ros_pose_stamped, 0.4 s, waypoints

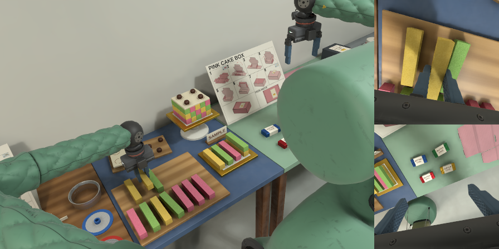R 791 -462 1143, 0 0 -100, 0 -100 0, 110. L 771 231 849, 1 0 -100, 21 -98 0, 23. Camera -81 269 1642, 79 -22 -58, -35 -93 -12
right_pose: {position: {x: 0.7906, y: -0.4620, z: 1.1426}, orientation: {x: -1.000, y: 0.000, z: -0.002, w: 0.002}}
right_gripper: {position: 0.1100}
left_pose: {position: {x: 0.7710, y: 0.2312, z: 0.8488}, orientation: {x: 0.994, y: 0.105, z: 0.003, w: 0.001}}
left_gripper: {position: 0.0230}

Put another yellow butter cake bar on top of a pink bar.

right_pose: {position: {x: 0.7903, y: -0.4626, z: 1.1428}, orientation: {x: -1.000, y: 0.000, z: 0.000, w: -0.001}}
left_pose: {position: {x: 0.7755, y: 0.1465, z: 0.8750}, orientation: {x: 0.995, y: 0.104, z: -0.001, w: 0.001}}
left_gripper: {position: 0.0225}
